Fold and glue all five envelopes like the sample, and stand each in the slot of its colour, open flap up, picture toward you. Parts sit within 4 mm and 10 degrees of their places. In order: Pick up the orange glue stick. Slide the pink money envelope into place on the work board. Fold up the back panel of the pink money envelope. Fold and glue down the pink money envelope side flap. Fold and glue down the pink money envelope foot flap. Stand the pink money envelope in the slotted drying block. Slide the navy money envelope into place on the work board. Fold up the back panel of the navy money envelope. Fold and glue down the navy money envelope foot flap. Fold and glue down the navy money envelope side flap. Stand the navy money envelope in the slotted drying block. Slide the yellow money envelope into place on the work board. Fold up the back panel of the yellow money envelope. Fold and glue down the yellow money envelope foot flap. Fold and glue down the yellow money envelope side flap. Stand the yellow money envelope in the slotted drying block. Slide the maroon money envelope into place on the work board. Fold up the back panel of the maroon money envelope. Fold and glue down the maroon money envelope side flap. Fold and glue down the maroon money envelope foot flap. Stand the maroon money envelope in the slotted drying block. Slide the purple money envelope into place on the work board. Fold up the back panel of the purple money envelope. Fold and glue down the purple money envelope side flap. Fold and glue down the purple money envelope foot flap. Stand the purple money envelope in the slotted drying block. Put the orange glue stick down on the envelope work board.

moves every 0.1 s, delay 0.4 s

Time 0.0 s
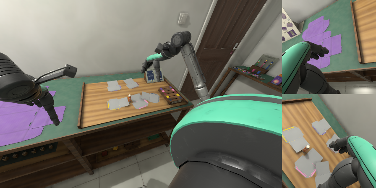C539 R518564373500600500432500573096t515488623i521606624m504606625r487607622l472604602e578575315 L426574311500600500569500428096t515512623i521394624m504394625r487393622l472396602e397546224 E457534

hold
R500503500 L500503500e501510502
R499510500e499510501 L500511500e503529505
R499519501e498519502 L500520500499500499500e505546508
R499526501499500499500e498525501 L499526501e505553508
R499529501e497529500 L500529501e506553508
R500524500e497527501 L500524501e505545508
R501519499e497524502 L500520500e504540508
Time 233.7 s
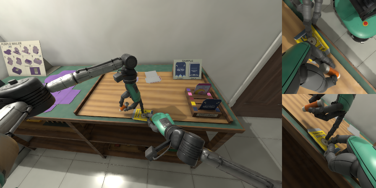C542 R508609315478593529472465590000t533578595i529609622m506540564r491538559l478537554e598581236 L471593334437578497426441533012t516468624i521441627m504442626r482359602l480463555e413545304 E518529

R502512504498500504500 L499503499
R500510500 L499496499
L499489499
Rr499500500 L500489498r499501501
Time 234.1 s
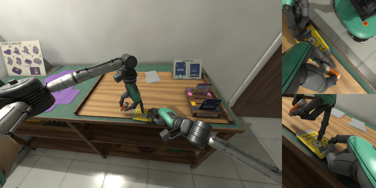C542 R510610322459589520479470593000t533578595i529609622m506540564r491538559l478537554e601578235 L471593333437578497426441533012t516468624i521441627m504442626r482359602l480463555e414545304 E518529

R500504499499500499500i498498501 L501494495r500501501
R501504496499497499500 L501497494
R502504492499494499500 L500498494
R502504489499492500500 L500498494
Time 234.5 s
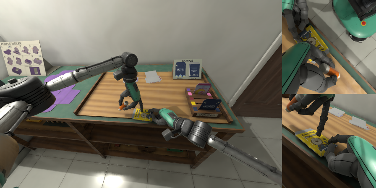C542 R510612322457588520479469593000t533578595i530611621m506540564r490538558l478537554e601579234 L471591333435576497427440533012t516468624i521441627m504442626r480360603l480463555e414545305 E518529

R502504487499492500500i499496501 L501498494
R503504487498492500500i499495502 L501498494
R502504488498493500500i499495502r501500499 L501499494
R502504492499495499500i499494502 L501505496
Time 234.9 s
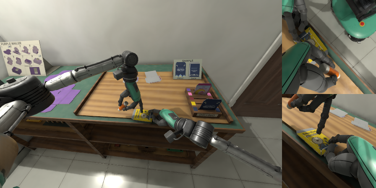C542 R511612320456588518474469591000t533578595i529613620m506540564r490538559l478537554e602577234 L471589330435576496428439533012t516468624i521441627m504442626r480361604l480463555e414544304 E518529

R500504496499498499500 L501511498
Ri499493502 L500514500
R500502499 L499513500
R499496498i499493503 L500508500
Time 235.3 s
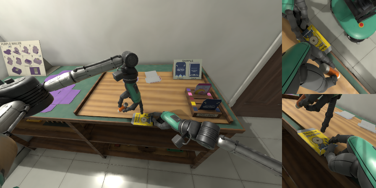C542 R511612316454588513465469588000t533578595i529612620m506540564r490538559l478537554e606573233 L471589328435576497428439533012t516468624i521441627m504442626r480361604l480463555e413544304 E518529

R498488498e502494505 L499507499
R495483497501504497500i499495502e500500502 Lr498498498
R493482494503508495500i500502499 Lr498500500
R490488491505511494500i501504498
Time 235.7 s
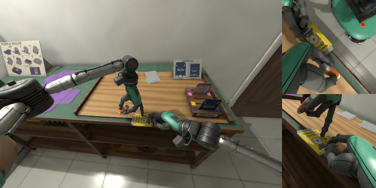C542 R512612316454588512464469588000t533578595i529611621m506540564r491538558l478537554e607572234 L472593328436577497427440533012t516468624i521441627m504442626r481361604l480463555e413546304 E518529

R490496490506513494500i501505498
R489500490507514494500
R489500490507515494500
R489500490506515493500
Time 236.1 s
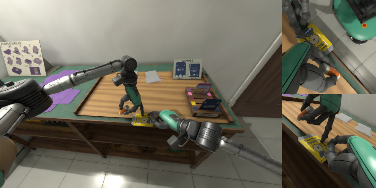C542 R510606314460590518469468590000t533578595i528606623m506540564r491538558l478537554e606572234 L472593328437578497426442532012t516468624i521441627m504442626r482361604l480463555e412546303 E518529

R489500490506514493500e474521503
R489500490507514493500e473519504
R489500490507514493500
R489500490506514493500
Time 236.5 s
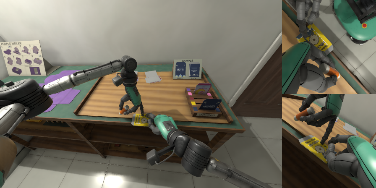C542 R506605310473590534486462591000t533578595i529610621m506540564r491538558l478537554e599583231 L472593328437578497426442533012t516468624i521441627m504442626r482362605l480463555e411546303 E518529

R490501491506514493500
R489501491506514493500
R490501491506514494500
R494500494504509496500
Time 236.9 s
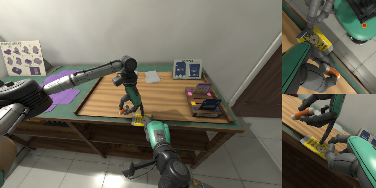C542 R502605306490588546501454589000t533578595i529610621m506540564r491538558l478537554e587592232 L472593328437578497426442533012t516468624i521441627m504442626r482361605l480463555e412546303 E518529

hold
R500500501
hold
hold
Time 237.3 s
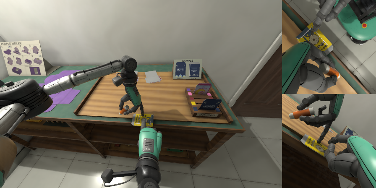C542 R498605302508584553514446583000t533578595i529610621m506540564r491538558l478537554e573598233 L472593328437578497426442533012t516468624i521441627m504442626r482361604l480463555e412546303 E518529

Rt499493508i499500501m500499505r499500501
Rt497472524i498497502m500501525
Rt490435532i496497503m500526553r500500502l500500501
Rt488427522i496496502m500559555r500501504l501500502
Rt486438506m501557536r500503507l501501504
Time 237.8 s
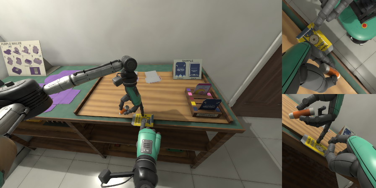C542 R498605302509584554514446583000t533578595i529610621m506540564r491538558l478537554e571599234 L472593328437578497426442533012t516468624i521441627m504442626r482361604l480463555e412546303 E518529

Rt490465496m501538510r500502506l501501503
Rt494483496m501519499
Rm500511499l500501501
hold
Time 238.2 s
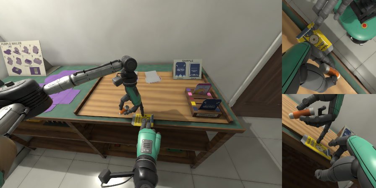C542 R498605302509584554514446583063t523514628i525607624m505575623r490538561l478537556e571599234 L472593328437578497426442533012t516468624i521441627m504442626r482361604l480463555e412546303 E518529

R498500501502501499500t499509501i500490501m500492500l500501501e498499504
R492500502507503498500t499515501i500485501m500488500e490501507
R487500503511505497500t500516501i500485501m500488500e482502507
R485499504512506497500t500512500i500487500m500489500e479503506
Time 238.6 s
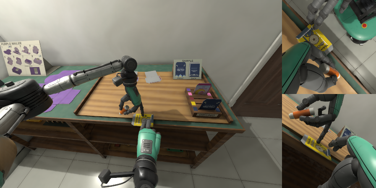C542 R498605302509584554514446583096t516489623i524606624m506605625r490540566l479538559e571599234 L472593328437578497426442533012t516468624i521441627m504442626r482361604l480463555e412546303 E518529

R485499504512506497500t500513500i500487500m500488500e478501506
R485501503512506497500t500514500i500488500m500488500e477503503
R485502503513505497500t500513500i500488500m500488500e476505496
R485504504512505496500t500510500i500488500m500488500e474507491
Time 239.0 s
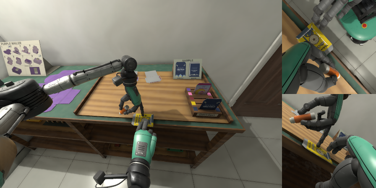C542 R495605303515577562516436575073t515504624i524590625m506593625r490540566l479539559e567599236 L472593328437578497426442533012t516468624i521441627m504442626r482361604l480463555e412546303 E518529

R485506504512505496500t500509500i500489500m500488500e473506489
R485508504512506497500t500508500i500495500m500489500e472505489
R489507507510505498500t500503500i500496500m500495500e477504490
R498504513505502499500t500503500m500496500e489502494
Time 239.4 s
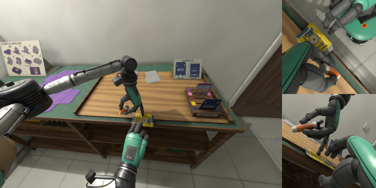C542 R489605305524564573518423561043t515519624i524575625m506578625r490540566l479539559e558601237 L472593328437578497426442533012t516468624i521441627m504442626r482361604l480463555e412546303 E518529

R506501518t500505499i499496499m500498499r500500499
R508500519t500501500i500499500m500499500r500501500
R507501517t500501500
R506501515t500499500e504497510
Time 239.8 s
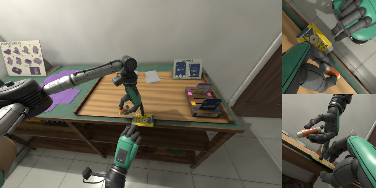C542 R484607307533551580519414547026t515526624i524566625m506567625r490540566l479539559e546603232 L472593328437578497426442533012t516468624i521441627m504442626r482361604l480463555e412546303 E518529

R505500512e505496510
R503500507
R502500504r500499500
hold
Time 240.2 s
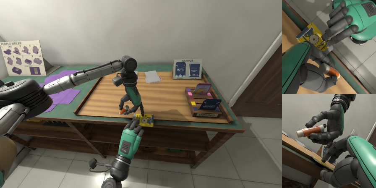C542 R487607315532550580519414547022t515529624i524565625m506566625r490541566l479539559e546602233 L472593328437578497426442533012t516468624i521441627m504442626r482361604l480463555e412546303 E518529

hold
hold
hold
R500500500
